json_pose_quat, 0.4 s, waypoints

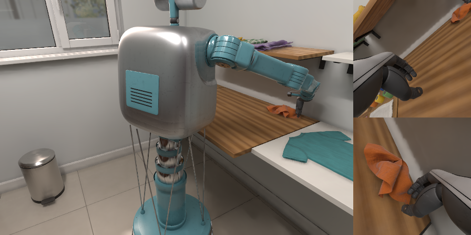R 635 -434 813, 2 0 -100, 98 22 2, 29, tips 15 25 125, 21 69 125, 4 69 126. L 426 163 943, 17 -5 -98, -95 25 -17, 29, tips 15 -25 124, 21 -69 125, 4 -69 125. Base. Camera -701 -610 1328, 71 57 -41, 61 -79 -2
{"right": {"position": [0.635, -0.434, 0.813], "rotation": [0.008, 0.624, 0.781, 0.009], "gripper": 0.029, "thumb": [0.015, 0.025, 0.125], "index": [0.021, 0.069, 0.125], "middle": [0.004, 0.069, 0.126]}, "left": {"position": [0.426, 0.163, 0.943], "rotation": [0.053, -0.606, 0.790, -0.070], "gripper": 0.029, "thumb": [0.015, -0.025, 0.124], "index": [0.021, -0.069, 0.125], "middle": [0.004, -0.069, 0.125]}, "base": [0.000, 0.000, 0.000]}

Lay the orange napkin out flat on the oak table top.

{"right": {"position": [0.638, -0.434, 0.800], "gripper": 0.030}}
